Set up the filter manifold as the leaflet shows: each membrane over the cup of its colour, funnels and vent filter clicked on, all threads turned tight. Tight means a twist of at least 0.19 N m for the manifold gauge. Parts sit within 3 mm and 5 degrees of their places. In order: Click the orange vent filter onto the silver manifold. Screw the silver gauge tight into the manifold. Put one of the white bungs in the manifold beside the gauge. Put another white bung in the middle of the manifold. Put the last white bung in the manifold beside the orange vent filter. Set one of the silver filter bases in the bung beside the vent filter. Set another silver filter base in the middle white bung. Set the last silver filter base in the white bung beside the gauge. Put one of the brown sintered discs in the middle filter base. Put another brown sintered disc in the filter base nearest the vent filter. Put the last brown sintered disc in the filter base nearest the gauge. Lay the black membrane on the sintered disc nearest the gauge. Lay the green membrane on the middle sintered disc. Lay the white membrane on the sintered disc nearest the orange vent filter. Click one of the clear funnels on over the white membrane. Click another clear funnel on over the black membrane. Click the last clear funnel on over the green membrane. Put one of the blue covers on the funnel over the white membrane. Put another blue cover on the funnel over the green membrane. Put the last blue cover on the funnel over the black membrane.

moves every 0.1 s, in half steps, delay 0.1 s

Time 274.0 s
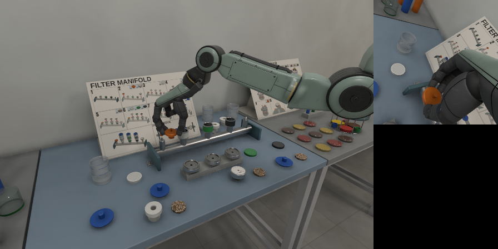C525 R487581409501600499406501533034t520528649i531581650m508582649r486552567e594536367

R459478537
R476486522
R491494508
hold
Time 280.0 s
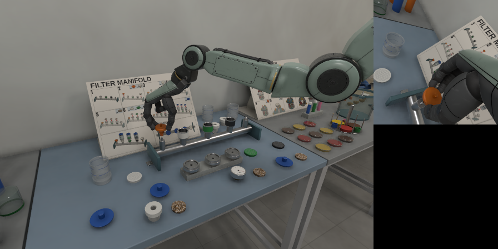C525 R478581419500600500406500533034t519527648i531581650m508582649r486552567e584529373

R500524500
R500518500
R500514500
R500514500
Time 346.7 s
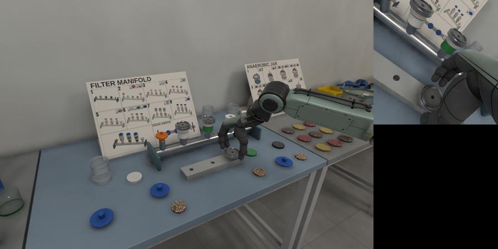C525 R542605416500600500452500588068t519512648i531600650m508600650r487549579e634548347

hold
hold
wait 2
Rt500504500i500496500m500497500
Rt500506500i500495500m500495500
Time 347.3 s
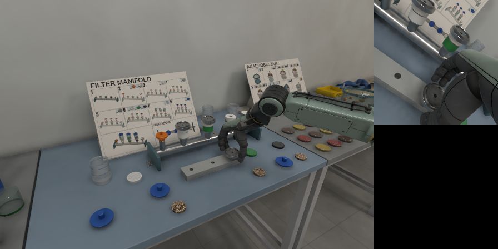C525 R542607416500600500452500588068t519512648i531599650m508600650r487549579e634548347

R500498500i500495500m500495500
Rt500504500i500495500m500495500
Rt500504500i500495500m500495500
Rt500504500i500495500m500495500
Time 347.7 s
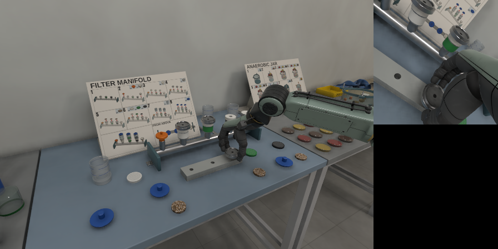C525 R542607416500600500452500588056t520518648i531593650m508594650r487549579e634548347

Rt500504500i500495500m500495500
Rt500499500i500499500m500499500
Rt501510499i499496499m500496499r500500499
Rt501520497i499492499m500492498r500500496
Rt502527495i498488498m500489497
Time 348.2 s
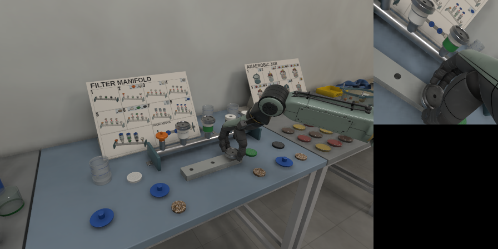C525 R542607416500600500452500588051t520520648i531590650m508590650r487549579e634548347

Rt502525495r500500496
R500490500t502526494i498485497m499486496r500500497
R500474500i499485497r500500497
R501452502r500501497
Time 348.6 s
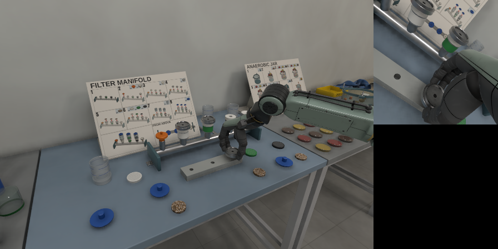C525 R542605416500600500452500588049t520522648i531590650m508590650r487549574e634548347

R501432506500498500500r500501497
R501420518500496500500
R502416534500494500500r500501497
R502420550499490498500
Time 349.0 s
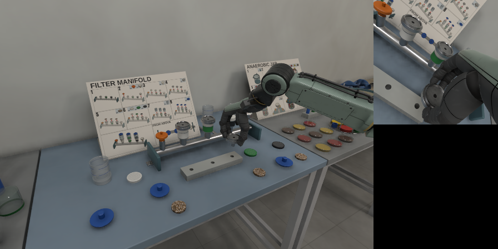C525 R542590419499600500451500587048t520522648i531589650m508590650r487550570e633548348

R504428565499490498500
R506442576500488500500r500501499
R507458585500486500500
R509474588502488499500
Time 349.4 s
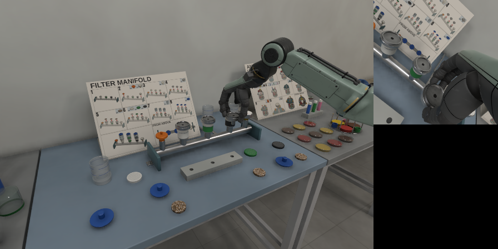C525 R543576434500600500443500582048t520522648i531589650m508590650r487551568e626547355

R509484584502490499500
R506490569500490500500
R503490552
R503492531503496501500
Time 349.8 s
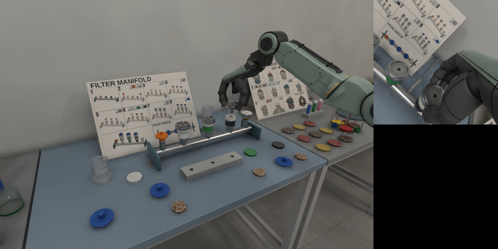C525 R545573449500600499437501577048t520522648i531589650m508590650r487551568e619544366

R501496513
R501498502
hold
hold
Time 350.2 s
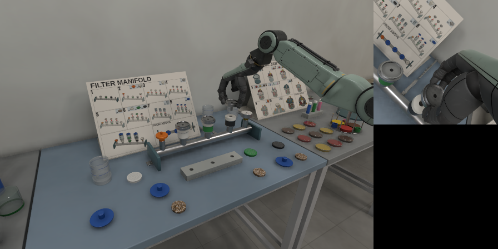C525 R545572454500600500435500576048t520522648i531589650m508590650r487551568e618543369

R499518498
R499534498
R502534499
R502528499
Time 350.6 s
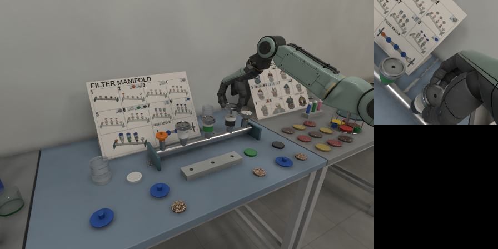C525 R545576453500600500435500576048t520522648i531589650m508590650r487551568e619544368

R500526500
R500524500
R500520500
R500518500
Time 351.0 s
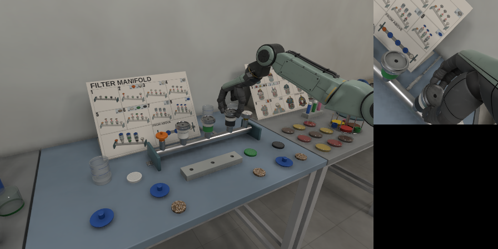C525 R545583454500600500435500576048t520522648i531589650m508590650r487551568e620544367

R500512500
R502508499t501525494m500487496
hold
hold
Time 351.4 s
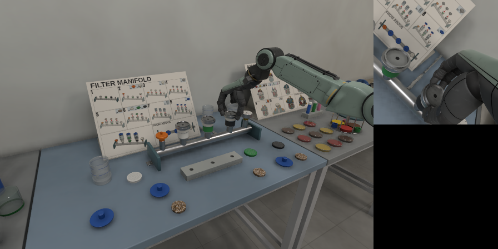C525 R545585454500600501435499576048t519522648i531589650m508590650r487551568e620544367

R499506498t501513498i499493499m500493498
Rt501500500i500501500m499500500
Rm500501500
Rt501500500i500501500m500501500
R502502499t500499500i500501500m500501500
R500496500i500501500m500501500
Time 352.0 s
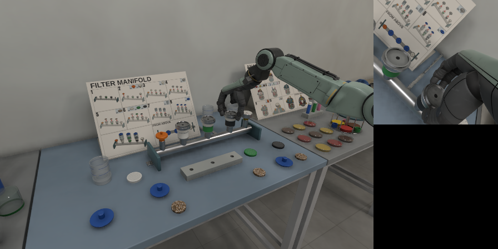C525 R545586453500600501435500576052t520520648i531591650m507592650r487551568e620544366

R500482500t500495500i500505500m500505500r500500501
R500466500t500493500i500509500m501509500r500498505
R500446500i499507500m501507500r500499506
R500434500r500499507
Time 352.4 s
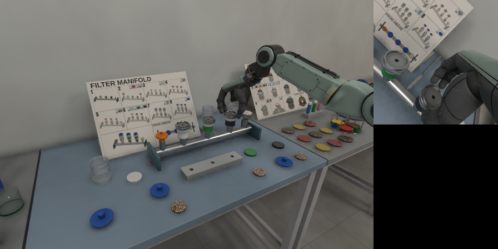C525 R545582453500600500435500576061t520516648i531596650m508597650r487551569e620544367

R500440500r500499506
R500458500r500499505
R500478500r500499503
hold
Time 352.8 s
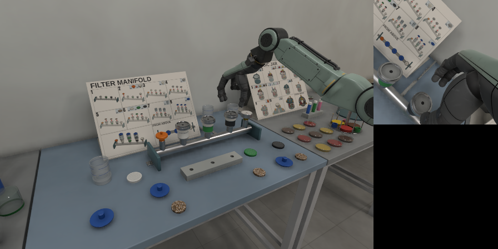C525 R545570453500600501435499576068t520512648i531599650m508600650r487549578e618543369

Rr500500501
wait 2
Rt500498501i499504501m499494498
Rt500490501i496513501m498475488
Rt500481501i493517501m498460467
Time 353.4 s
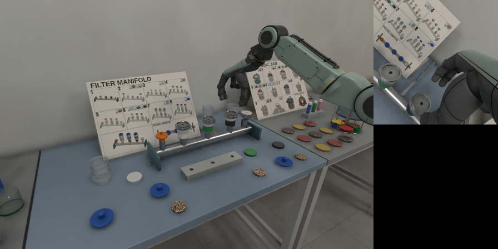C525 R545569453500600500435500576069t520512648i530601650m508599649r487549580e617543370

Rt500479499i493517499m500462451
Rt500486498i497512498m499480460
Rt500493498i497508497
Ri496504498m501498490
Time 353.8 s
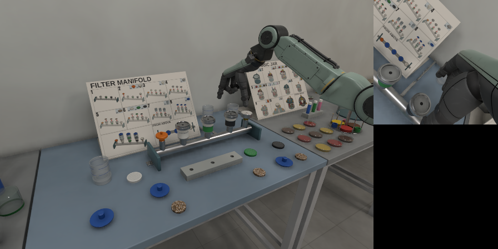C525 R545569453500600500435500576079t520490648i524621650m506554601r487549580e617543370

Rm501499494
hold
R503502498t500507501i499492501
R516506492500496500500t500510502i500488502
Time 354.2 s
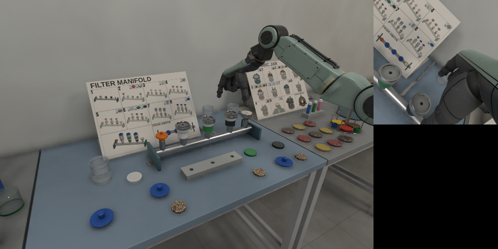C525 R545569453500600500435500576083t520487647i520625648m508553591r487549580e617543370

R535514484500494500500t500512501i500487501
R554524474498490501500t500511500i500489500
R569528468498486501500t500510500i500490500
R582534462499482498500t500510500i500490497
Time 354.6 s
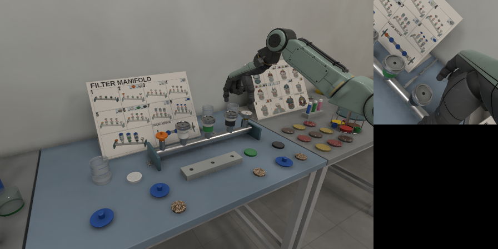C525 R552572450500600500432500573061t520500649i520609650m508553590r487549580e623545365

R586538457499480498500t500508498i500489491
R588538456500482500500t500510492i500493492
R589538458500482500500t501510485i501496492
R589538458499482498500t500503494i501497493
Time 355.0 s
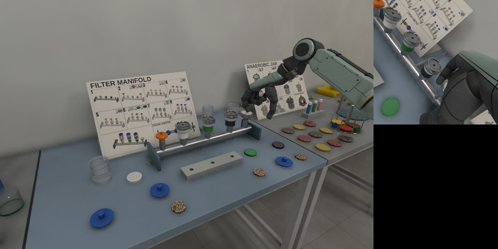C525 R571580441500600500422499563042t520513646i520595642m508553590r487549580e633548351

R587538459499484498500t500501496
R587538459499484498500t500503496i499500500m500500499
R586538457499486498500t500503495i500500499
R581536460499486498500t500501497i500500499
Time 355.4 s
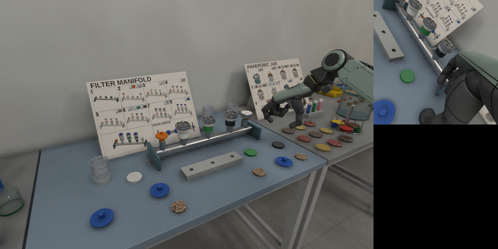C525 R591588431499600500415499552035t521518637i521593636m508553590r487549580e638547337

R571530466499488498500
R554524474499492498500
R538518482498494497500
R519510493
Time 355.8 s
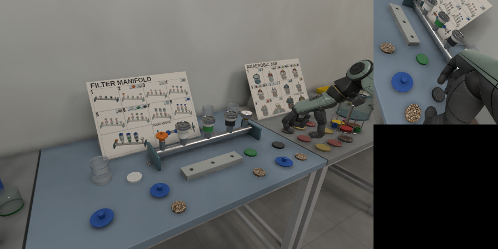C525 R606594423499600501411498545034t521520634i521593635m508553589r487549580e636546328

R504502500
hold
hold
R500500500500500500500
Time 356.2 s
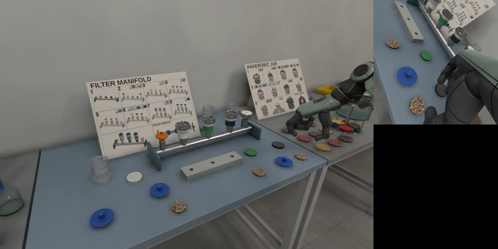C525 R609596422500600500410500543034t521520634i521593635m508553589r487549580e635546328

hold
R502520499
R501550497
R500572496
R500578496
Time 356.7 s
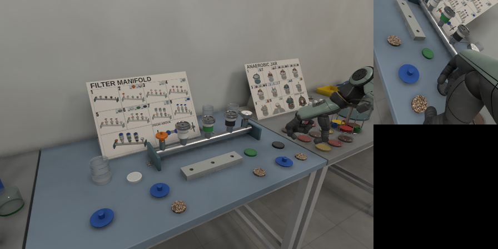C525 R609601422500600500410500543034t521520634i521593635m508553589r487549580e635546328

R501568497
R500550500
R500530500
R500512500
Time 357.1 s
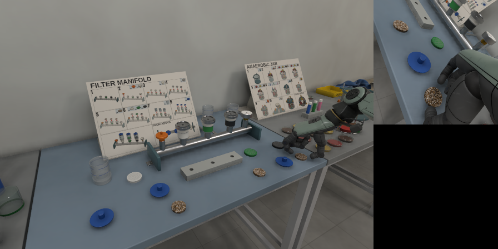C525 R609616422500600499410500543034t521520634i521593635m508553589r487549580e635546328

hold
hold
R500504500t501502497i501498497
Rt501505495i501495496
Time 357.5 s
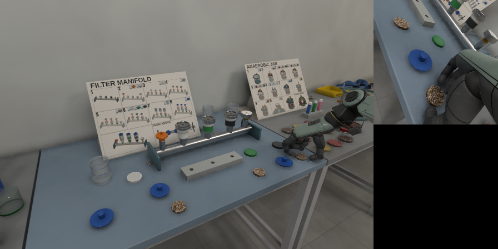C525 R609617422500600500410500543033t521520634i521593635m508553589r487549580e635546328

R500502500
Rt501503498i501496498
Rt501502499i501497499
R500498500i501495500
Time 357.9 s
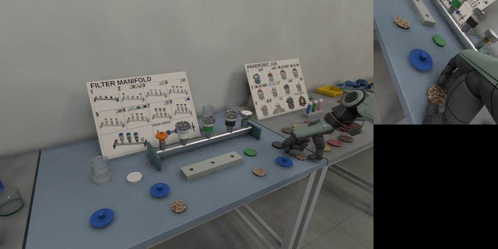C525 R609617422500600500410500543026t522524629i522588631m508553589r487549580e635546328

Rt500502500i500495500
Rt500504500i500495500
Rt500505500i500495500
Ri501495500
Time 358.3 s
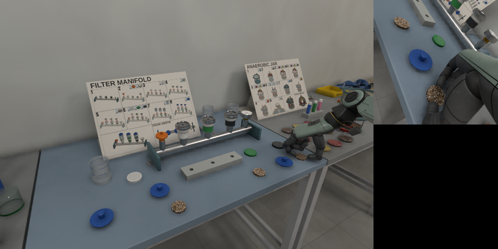C525 R609617422500600500410500543021t522527629i523582630m508553589r487549580e635546328

Rt500501499i500497499
Rt500505498i501494497m500500497r500500497
Rt501510496i502490495m500500496r500500496
hold
Rt501511496i502488495m500500496r500500497
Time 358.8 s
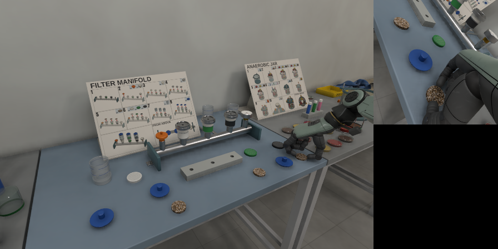C525 R609617422500600500410500543020t522528629i523582631m508553587r487549577e635546328

Rm500500496r500500497
Rm500500496r500500497
Rm500500496r500501497
Rm500500496r500501497
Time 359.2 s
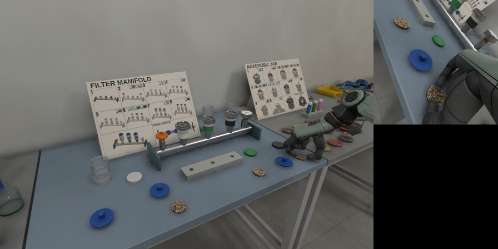C525 R609617422500600500410500543020t523528629i523582631m508553582r487549573e635546328

hold
R498498501m500501497r500501497
R496482500
R489464502
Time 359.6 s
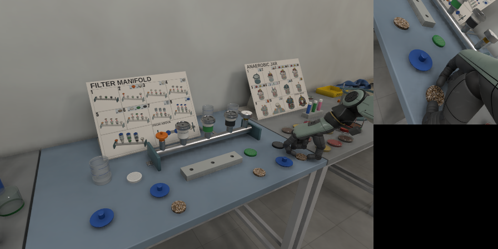C525 R609617422500600500410500543020t523528629i523582631m508553578r487550570e635546328

R473450505m500500499r500501498
R452444510
R437442515
R426442517
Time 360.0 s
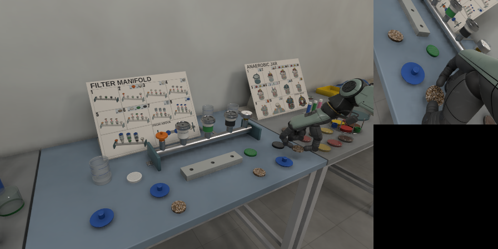C525 R603607423500600500410500543020t523528629i523582631m508554576r487551567e637546329

R420444518
R417450517
R414454517501498502500
R413460518
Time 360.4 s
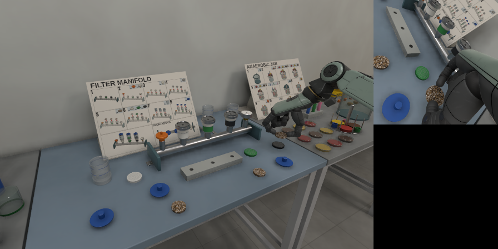C525 R585595427501600500410501543020t523528629i523582631m508554576r487552567e639547336

R409466520
R407470521
R407472521
R407476521
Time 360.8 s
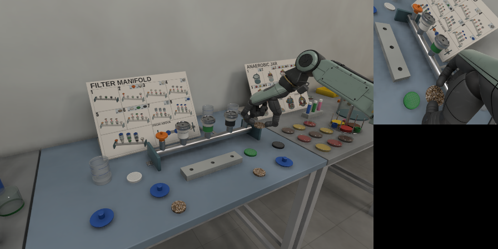C525 R565587431501600500410501543020t523528629i523582631m508554576r487552567e634548349

R406476519499498503500
R406476519
R409476520
R409474520
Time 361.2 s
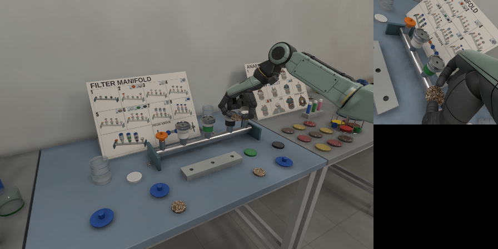C525 R544581436501600500409501542020t523528629i523582631m508554576r487552567e624546362

R417474517
R428474516
R444478513
R461484509
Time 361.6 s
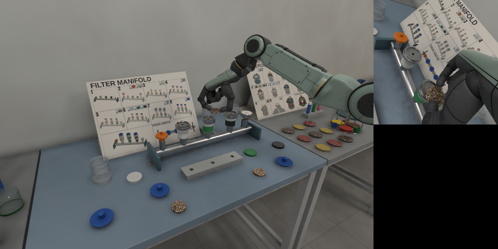C525 R526576440500600499409501542020t523528629i523582631m508554576r487552567e612542371

R481492504
hold
Rt499511496
hold
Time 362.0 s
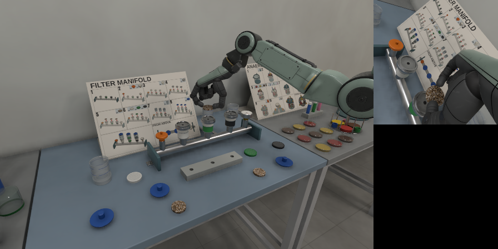C525 R520574441500600500409500542020t523528629i523582631m508554576r487552567e608540374

R501504502
R502522503
R502540503
R503542501
